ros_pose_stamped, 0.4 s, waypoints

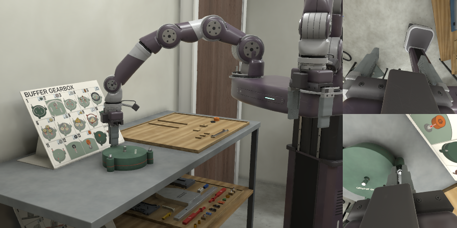R 536 -365 63, 0 0 -100, 2 -100 0, 12. L 248 340 274, 0 0 -100, 0 -100 0, 94. Base. Camera 973 1089 483, -41 -89 -20, -91 42 1
right_pose: {position: {x: 0.5363, y: -0.3655, z: 0.0631}, orientation: {x: 1.000, y: 0.009, z: -0.001, w: 0.001}}
right_gripper: {position: 0.0119}
left_pose: {position: {x: 0.2478, y: 0.3404, z: 0.2738}, orientation: {x: -1.000, y: 0.000, z: 0.000, w: 0.000}}
left_gripper: {position: 0.0940}
base: {forward: 0.0000, left: 0.0000, turn_left: 0.000}

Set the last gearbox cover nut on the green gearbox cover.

right_pose: {position: {x: 0.5368, y: -0.3644, z: 0.0621}, orientation: {x: 0.907, y: -0.420, z: -0.003, w: 0.001}}
right_gripper: {position: 0.0069}
left_pose: {position: {x: 0.2479, y: 0.3405, z: 0.2739}, orientation: {x: -1.000, y: 0.000, z: 0.000, w: 0.001}}
base: {forward: 0.0001, left: 0.0000, turn_left: 0.000}
